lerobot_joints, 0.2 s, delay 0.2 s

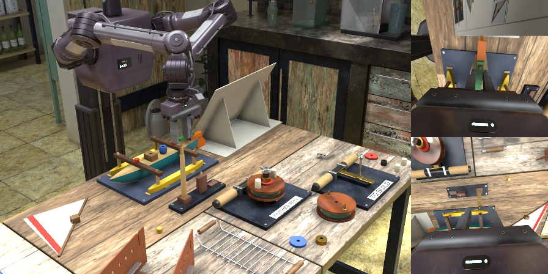R joints 119 20 -130 61 -78 38 -54, 617 -227 1045, 0 0 -100, 0 -100 0, 38. L joints 109 16 -116 112 -64 8 94, 391 31 900, 1 0 -100, 100 0 1, 14. Torso joints 719. Base. Camera 1602 -1200 1677, -61 67 -42, 75 66 -3
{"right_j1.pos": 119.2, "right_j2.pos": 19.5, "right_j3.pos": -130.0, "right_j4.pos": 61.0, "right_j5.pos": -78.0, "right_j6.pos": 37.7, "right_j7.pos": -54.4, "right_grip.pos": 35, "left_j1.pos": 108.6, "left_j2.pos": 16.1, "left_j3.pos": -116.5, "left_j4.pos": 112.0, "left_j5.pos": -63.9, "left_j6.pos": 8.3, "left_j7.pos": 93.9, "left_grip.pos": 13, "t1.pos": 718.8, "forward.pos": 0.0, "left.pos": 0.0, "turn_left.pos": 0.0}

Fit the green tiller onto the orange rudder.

{"right_j1.pos": 119.2, "right_j2.pos": 19.4, "right_j3.pos": -130.0, "right_j4.pos": 60.9, "right_j5.pos": -78.1, "right_j6.pos": 37.8, "right_j7.pos": -54.5, "right_grip.pos": 35, "left_j1.pos": 108.6, "left_j2.pos": 15.9, "left_j3.pos": -116.4, "left_j4.pos": 111.9, "left_j5.pos": -64.1, "left_j6.pos": 8.5, "left_j7.pos": 93.9, "left_grip.pos": 27, "t1.pos": 718.6, "forward.pos": 0.0, "left.pos": 0.0, "turn_left.pos": 0.0}
